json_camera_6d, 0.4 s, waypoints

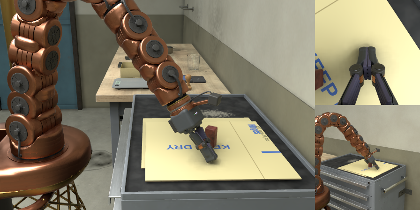R 131 126 810, 51 86 1, -48 29 -83, 0. Camera 419, 0 -94 -34
{"arm": {"position": [0.131, 0.126, 0.810], "rotation": [0.715, -0.420, -0.560, -0.476, 0.295, -0.829], "gripper": 0.000}}

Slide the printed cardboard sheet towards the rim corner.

{"arm": {"position": [0.131, 0.119, 0.805], "rotation": [0.720, -0.414, -0.557, -0.472, 0.296, -0.830], "gripper": 0.000}}
